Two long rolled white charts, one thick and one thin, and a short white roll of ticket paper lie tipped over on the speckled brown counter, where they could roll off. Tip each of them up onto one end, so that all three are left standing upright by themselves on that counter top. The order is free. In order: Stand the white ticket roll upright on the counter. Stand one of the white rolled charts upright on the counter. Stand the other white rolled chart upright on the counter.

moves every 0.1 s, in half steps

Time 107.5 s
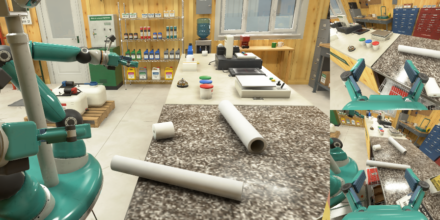C521 R452549357542531585590477464096e383523362 L461550545589523540539507408096e346532487

R500498500 L500498500
L500498498502502502500
L502498494504506504500
L506498488510512508500
L509500480516518514500
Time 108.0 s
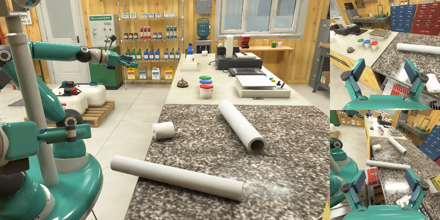C521 R452549357542531585590477464096e383523362 L462550543590525536533514407096e347532488

L511502476519522519500
L511502474519524519500
L513502472521526519500
L513502472522528517500
L513504472522526517500
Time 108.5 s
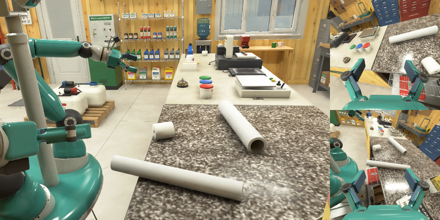C521 R452549357542531585590477464096e383523362 L465551536591535520507536407096e348531491

L511504472522526517500
L511504472522526515500
L511504472522526515500
L511506470522528515500
L511506472522528515500
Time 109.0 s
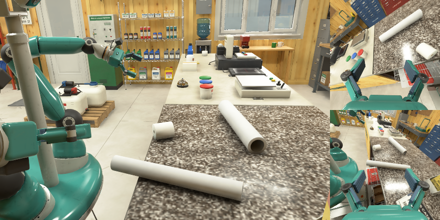C521 R452549357542531585590477464096e383523362 L468553529589545506478554419096e349531499

L511508472524528513500
L511508472524528513500
L511510472522528513500
L511510474522528511500
L511510474522528511500
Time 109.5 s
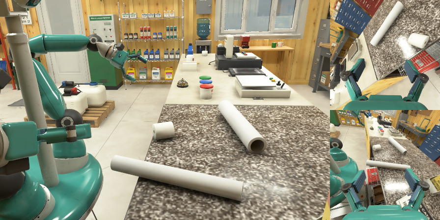C521 R453549357542531585590477464096e383523362 L471557522583555494452566441096e352530507

L509512472522528511500
L511512474522528511500
L511512474524528511500
L509514474524528509500
L509516474522528509500
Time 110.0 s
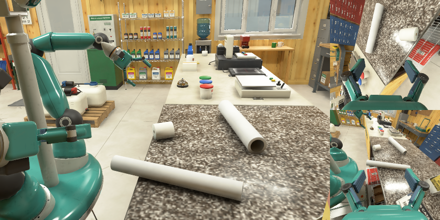C521 R453549357542531585590477464096e383523362 L473561515575565487434570472096e358529514

L509516474522530509500
L511518474522530509500
L511518476522530509500
L509518476522530507500
L509520476522530507500
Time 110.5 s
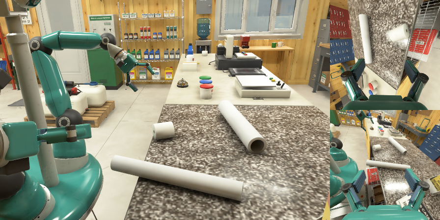C521 R453549357542531585590477464096e383523362 L476566508565574482426567507096e366527519

L509522476522528507500
L511522476522528507500
L511524478522530507500
L509524478520530507500
L509524478520530507500
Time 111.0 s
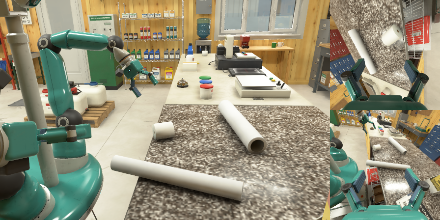C521 R453549357542531585590477464096e383523362 L479573502555582481429557540096e375525521

L509526478522530507500
L511528480522530507500
L511528480522532505500
L511528480522532505500
L509530480520530505500
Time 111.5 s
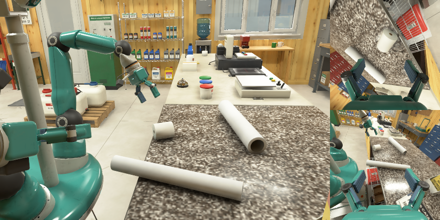C521 R453549357542531585590477464096e383523362 L482582496545588484442542570096e385523522

L510532482520530505500
L510534482522530507500
L510534482522530507500
L510534484520530505500
L508532486518528502500
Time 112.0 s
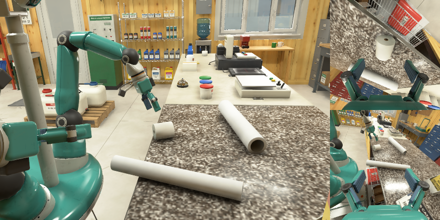C521 R453549356542531585590477464096e383523362 L485592491536593490464524590096e396522520

L506526488514522502500
L504518492510514502500
hold
L500500498502502500500
L498498500
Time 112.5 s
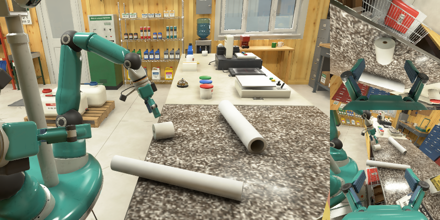C521 R453549357542531585590477464096e383523362 L486595490534594493472517595096e401522519

hold
hold
hold
hold
L500496500
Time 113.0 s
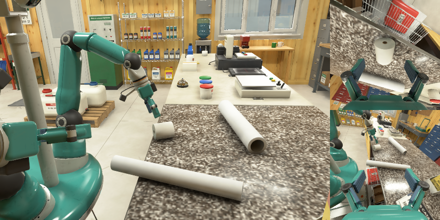C521 R453549356542531585590477464096e383523362 L485595490534594493472517595096e401522519

hold
L498496500
hold
hold
L504510500
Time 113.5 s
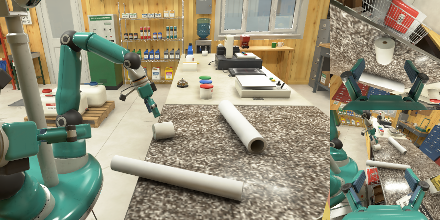C521 R453549357542531585590477464096e383523362 L485595490535594493472517595096e400522519

L510524498
L516540496498502502500
L518550496
L520554497500500500500
L518550496
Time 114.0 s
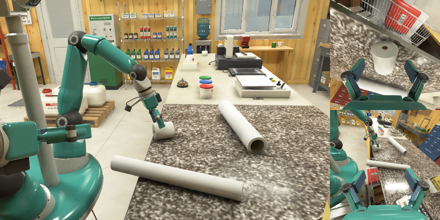C521 R453549357542531585590477464096e383523362 L490608489533594492473517595096e409522517

L516542496
L512534496
L508522498
L504510500
L500502500
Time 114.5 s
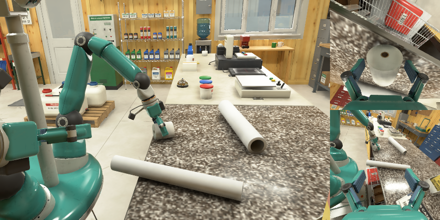C521 R453549356542531585590477464096e383523362 L493615489534594492473517595096e416524516

hold
hold
L500498500500500500460
L500498500500500500460
L500498500500500500460
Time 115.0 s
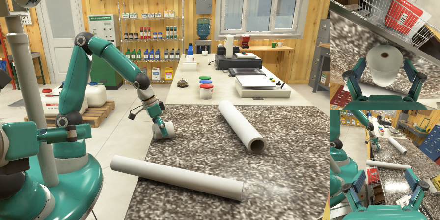C521 R453549357542531585590477464096e383523362 L493615488534594492473517595089e416524516

L500498500500500500460
L500498500500500500460
L500498500500500500460
L500498500500500500490
L500498500500500500490
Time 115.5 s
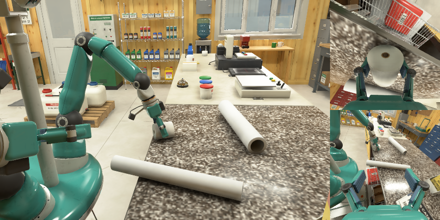C521 R453549356542531585590477464096e383523362 L493615488534594492473517595067e416524516

L500498500500500500490
hold
hold
hold
hold
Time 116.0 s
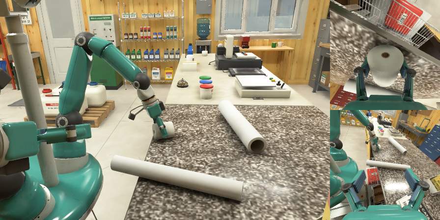C521 R453549357542531585590477464096e383523362 L493615488534594493473517595067e416524516

L496486500
L494470502498498502500
L498460500496494512500
L504456494493488522500
L510464490491484526500
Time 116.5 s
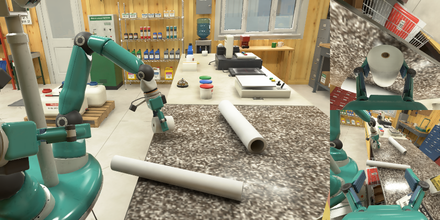C521 R453549357542531585590477464096e383523362 L493607488524597491465517592067e416523516

L512472490489482528500
L514478490487480528500
L514482488485480526500
L514486488485480526500
L514488488485480526500
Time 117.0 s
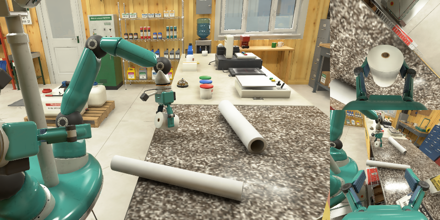C521 R453549356542531585590477464096e383523362 L497603485501598481444517581067e427527513

L516490490485480526500
L516490490483480524500
L516492488481480523500
L514492488481478523500
L514492488481480521500
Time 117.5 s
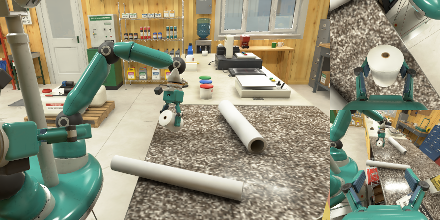C521 R453549356542531585590477464096e383523362 L501601482484592463426514566067e439533513

L516492490479480521500
L516494488477480521500
L516496488477480519500
L516496488478480517500
L516494488478478517500
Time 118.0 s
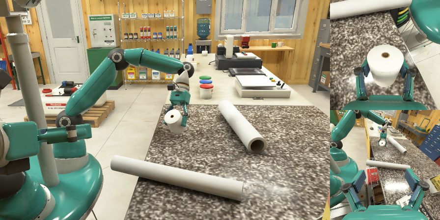C521 R453549356542531585590477464096e383523362 L506600478477578442413510548067e448541514

L516496490476478517500
L518498488476480515500
L518500488474480515500
L518500488474480515500
L516502490474480513500
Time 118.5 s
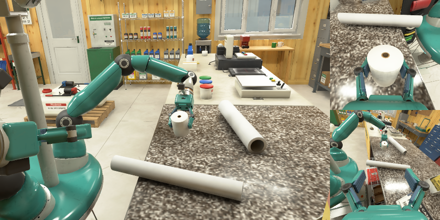C521 R453549356542531585590477464096e383523362 L512601475480558421404505528067e453547518

L516504490474480511500
L516506488472480511500
L518510488472480509500
L516514490476480507500
L514518492480484505500
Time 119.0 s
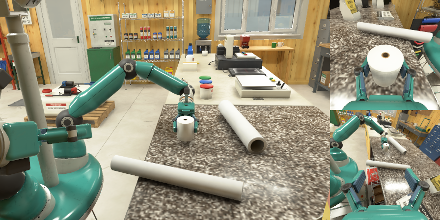C521 R453549357542531585590477464096e383523362 L516604472491535407400501509067e456553522

L508520496486490504500
L502520498
L498510500
hold
hold
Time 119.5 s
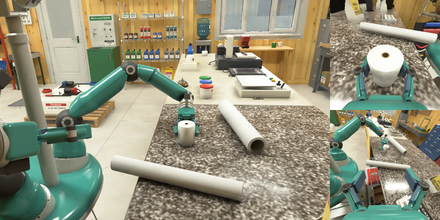C521 R453549356542531585590477464096e383523362 L517608472494531405400500507067e457556523

hold
L500498500
L500500500
L498502500
L498504500
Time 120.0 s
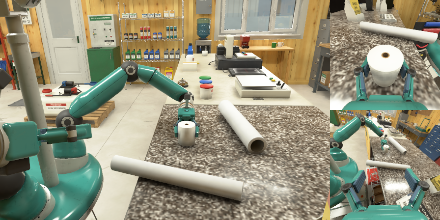C521 R453549357542531585590477464096e383523362 L517609472494531405400500507067e458556523

L498506500
L500504500
L500502502
L498502502
L498502500
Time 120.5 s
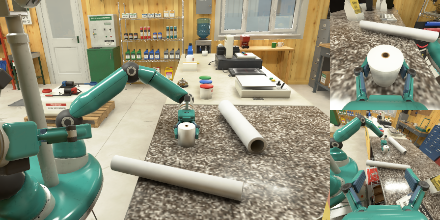C521 R453549357542531585590477464096e383523362 L517611472494531405400501507067e458557524

L498504500
L500496500500500500500
hold
hold
hold
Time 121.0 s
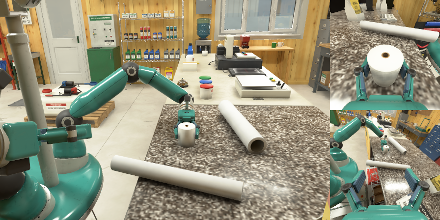C521 R453549357542531585590477464096e383523362 L517611472494531405400501507067e458557524

hold
L498496500
L498498500500500500529
hold
L498498500
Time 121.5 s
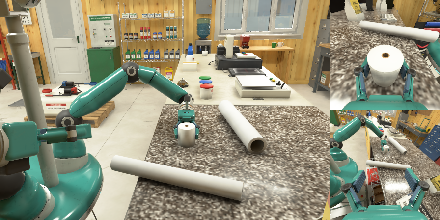C521 R453549356542531585590477464096e383523362 L517611472494531405400501507070e458557524

hold
hold
hold
hold
hold
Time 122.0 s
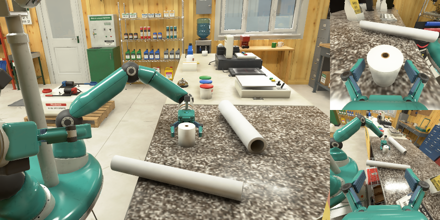C521 R453549356542531585590477464096e383523362 L517611472494531405400500507096e458557524

L500494508
L499488520
L501480538
L503474552
L502470560
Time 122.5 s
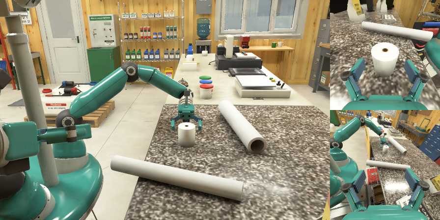C521 R453549356542531585590477464096e383523362 L518607481494531405400500506096e457557526

L502470562
L502470558504498500500
L503470548508496498500
L501472536514494492500
L501474522520492491500
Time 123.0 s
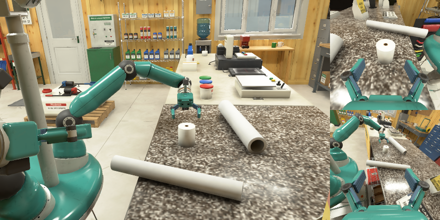C521 R453549357542531585590477464096e383523362 L518599495499539408400504503096e454556530

L506474512526490489500
L508476506530488487500
L514478504532486485500
L518478506532486485500
L522480507532488487500
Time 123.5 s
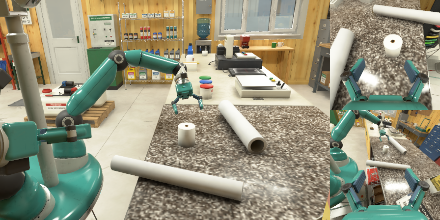C521 R453549357542531585590477464096e383523362 L522594497515562423402517494096e445544527

L526482507532488487500
L532482507532486485500
L536484509532486485500
L540488507532486485500
L544490507532486485500
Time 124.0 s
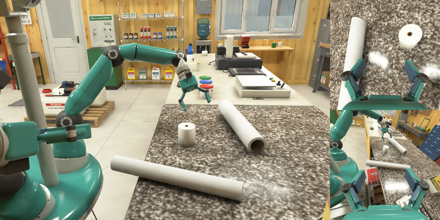C521 R453549357542531585590477464096e383523362 L532591498533579448406532490096e442538521

L548492507532486485500
L552496509530486485488
L558500510530486485500
L562502510532486487500
L566506508532488487500
